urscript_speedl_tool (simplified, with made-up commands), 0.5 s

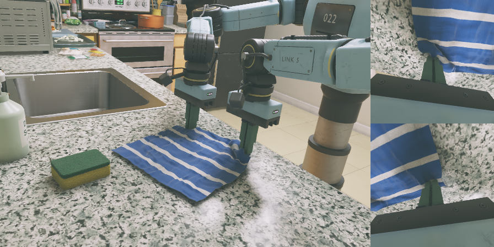R 40 328 762, -1 100 0, -63 -1 78, 3. L 164 314 626, 0 100 0, -63 0 78, 3. Camera 1255, 3 39 92, 100 -8 0

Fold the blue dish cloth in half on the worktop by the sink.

right: speedl(in_tool([0.000, -0.005, -0.003, 0.01, 0.00, 0.00]), a=5)
right: rq_move(255)
left: speedl(in_tool([0.000, 0.000, 0.000, 0.00, 0.00, 0.00]), a=5)
left: rq_move(242)
